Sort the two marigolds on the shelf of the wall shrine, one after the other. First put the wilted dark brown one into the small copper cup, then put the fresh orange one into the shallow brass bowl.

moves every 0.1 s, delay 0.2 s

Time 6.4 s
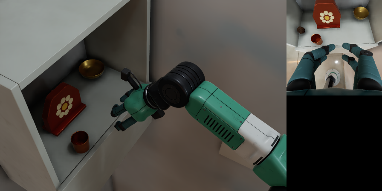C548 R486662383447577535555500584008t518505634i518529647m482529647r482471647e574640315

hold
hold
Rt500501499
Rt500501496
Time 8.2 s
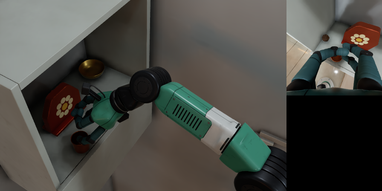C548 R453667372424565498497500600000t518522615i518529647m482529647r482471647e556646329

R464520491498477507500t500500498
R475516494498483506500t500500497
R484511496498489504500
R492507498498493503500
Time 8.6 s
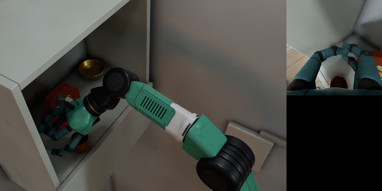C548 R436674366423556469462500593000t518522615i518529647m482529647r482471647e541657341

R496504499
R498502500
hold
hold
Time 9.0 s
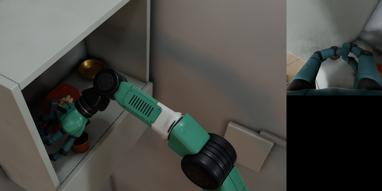C548 R432677365424552461455500589000t518522614i518529647m482529647r482471647e538660344

Rt500500501
hold
R500501499501500499500t500499499
R496509498502504495500t500499499
R493517496503506492500
R490520495503498495500t500500499
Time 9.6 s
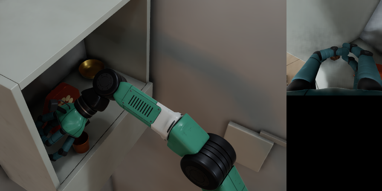C548 R432678365425554462455500589000t518522614i518529647m482529647r482471647e538659343

R489516496501487500500
R491511500498484503500t500499499
R495506502497486504500
R498501499498492503500
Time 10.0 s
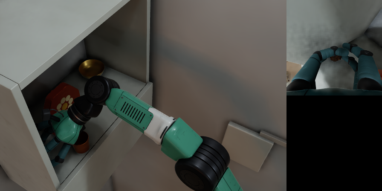C548 R429684363430558459449500586000t518522613i518529647m482529647r482471647e531666347

Rt500500499
R499500498
Rt500500499
Rt500500499
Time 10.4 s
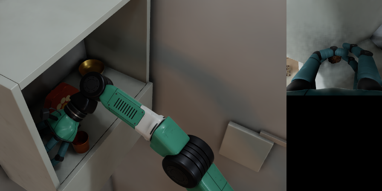C548 R428685363433555451441500581000t518521612i518529647m482529647r482471647e528670350

R500500500t500500498
hold
Rm500497501r500503501
Rt500501501
Rm500497500r500503500
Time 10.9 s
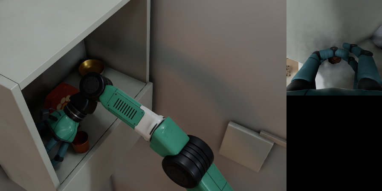C548 R427685363433555451441500581000t518521609i518529647m482529647r482471647e528670350

Rm500496500r500504500
Rt500500502m500495500r500505500
Rt500500501m500496500r500504500
Rt500499499m500495499r500505499
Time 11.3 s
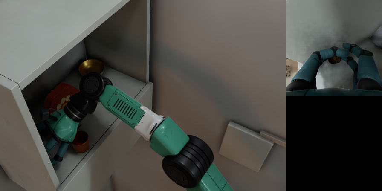C548 R427685363433555451441500581000t518522611i518529647m482525647r482475647e528670350

Rt500499500m500494499r500506499
Rt500499500
Rt500500499
Rm500494499r500506499
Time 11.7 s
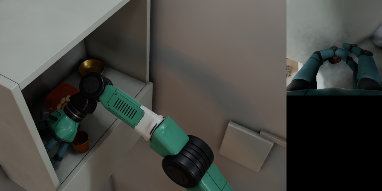C548 R427685363433555451441500581000t518521610i518529647m482524648r482477648e528670350

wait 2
R504495499502500498500
R507489498504501495500
R513482497506504491500
R517479499507508488500
R522475504506515489500
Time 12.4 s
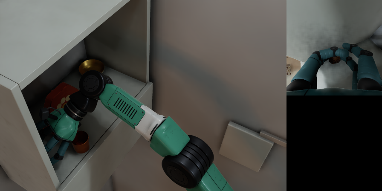C548 R429683363435560453442500581000t518521610i518529647m482523648r482477648e528670349

R524475510504521493500
R527477514501524498500
R526483515499524503500
R522490514499521505500
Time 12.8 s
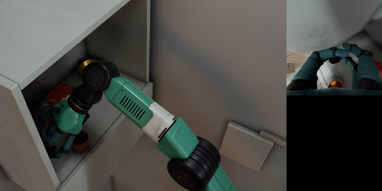C548 R438673366434571473462500593000t518521610i518529647m482523648r482477647e537659341

R519495511500517505500
R514498507500512504500
R509499504500508503500
R504500503500504501500
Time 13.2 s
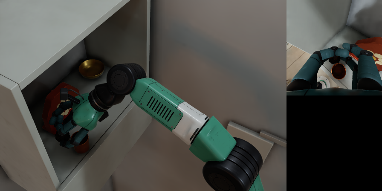C548 R447669372425566491489500599000t518521610i518529647m482523648r482478647e552648332

hold
hold
R501500500
hold
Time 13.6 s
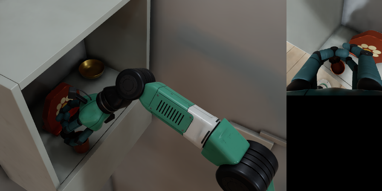C548 R448669373424564495494500600000t518521610i518529647m482523648r482478647e554647331

hold
hold
R508500503500501500500
R515501506
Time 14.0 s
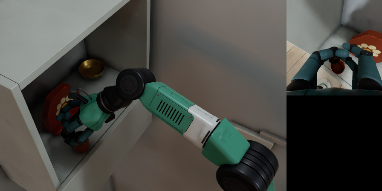C548 R449669373424564495494500600000t518521610i518529647m482523648r482478647e554647330

R517508507
R512516505
R506518503
R502514501
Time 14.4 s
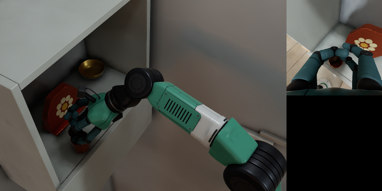C548 R454672375423564496495500600000t518521610i518529647m482523648r482478647e558646329

R501507500
R500503500
hold
hold
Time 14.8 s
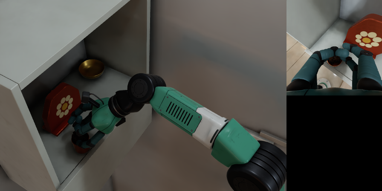C548 R455676375424564496495500600000t518521610i518529647m482523648r482478647e559645329

hold
Rm500498499r500502499
Rm500499500r500501500
R500499500t500499500i500501500m500501500r500499500
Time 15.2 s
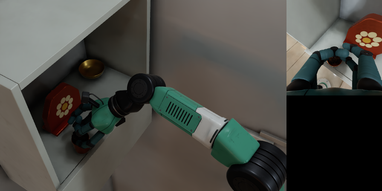C548 R455676375424564496495500600000t518521610i518529647m482523648r482478647e559645329

R500497501500501501500t500497501i500504500m500503500r500497500
R500492504500503502500t500495501i500506500m500505500r500495500
R499488508500506502500t500477521i500515500m500514499r500486499
R497488517501512504500t500471528i500510500m500509499r500490499
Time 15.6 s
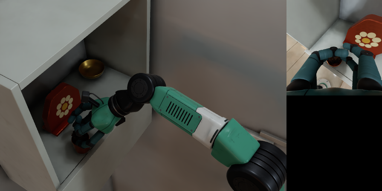C548 R455675376423564496495500600000t518519610i518531647m482525648r482476647e559645329

R495492524501519507500t500465528i500503500m500503499r500497499
R494499529501524510500t500473517i500495500m500497500r500503500
R494505530502527510500t500483508i500492500m500496500
R495511526503525509500t500489503i500491500
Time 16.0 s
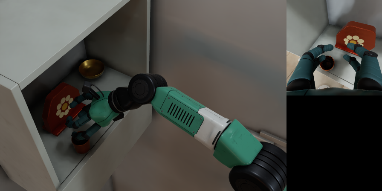C548 R453671385419557516520500598042t518482643i518540647m482533647r482468647e561644327

R495513520504521508500t500494501i500493500r500501500
R497513513504516507500t500496501
R498509507503511505500
R499505503
